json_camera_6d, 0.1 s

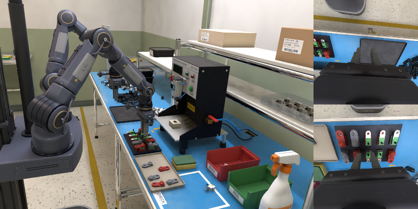R -61 137 1255, -4 94 34, -40 -33 85, 28. L -241 -40 1469, -4 94 34, -34 -33 88, 30. Base. Camera 622, 5 -94 -34
{"right": {"position": [-0.061, 0.137, 1.255], "rotation": [-0.914, 0.099, -0.394, -0.404, -0.326, 0.855], "gripper": 0.028}, "left": {"position": [-0.241, -0.040, 1.469], "rotation": [-0.938, 0.080, -0.337, -0.344, -0.332, 0.879], "gripper": 0.030}, "base": [0.000, 0.000, 0.000]}

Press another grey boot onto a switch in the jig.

{"right": {"position": [-0.054, 0.159, 1.197], "rotation": [-0.895, 0.112, -0.432, -0.444, -0.321, 0.837], "gripper": 0.028}, "left": {"position": [-0.241, -0.040, 1.469], "rotation": [-0.938, 0.080, -0.337, -0.344, -0.332, 0.878], "gripper": 0.030}, "base": [0.000, 0.000, 0.000]}
